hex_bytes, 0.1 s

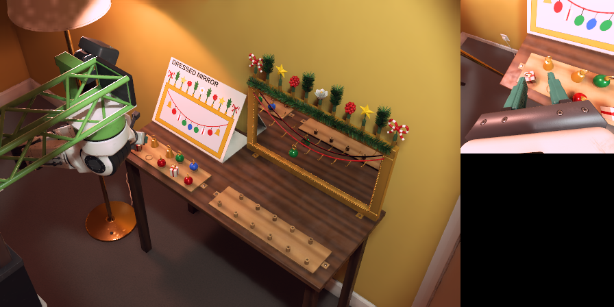R -368 1438 1613, 11 71 70, 99 0 -16, 43. Base. Camera 1545, 0 69 73, 100 0 0

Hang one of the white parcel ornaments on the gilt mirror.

7A07C58678008008008B2800800800
